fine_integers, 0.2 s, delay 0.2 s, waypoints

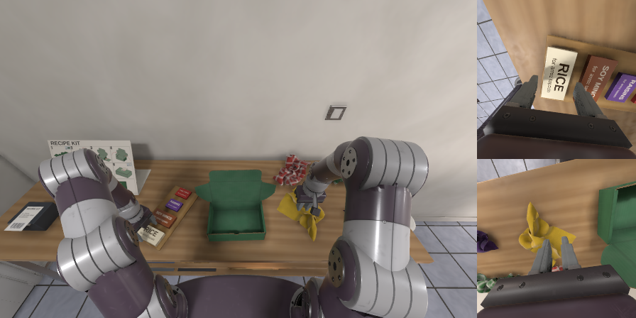R 403 -261 1021, 6 -1 -100, 0 100 -1, 22. L 350 398 916, -1 -1 -100, 92 -40 -1, 70. Base. Camera 24 1 1653, 72 0 -69, 0 -100 0
40336,-26082,102136,-69,30788,-83,2175,34972,39776,91585,-26248,-17260,164,7045,0,0,0

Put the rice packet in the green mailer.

40338,-26081,102143,-133,30776,-83,2175,34972,39776,87585,-26207,-17324,65,7045,-16,9,1
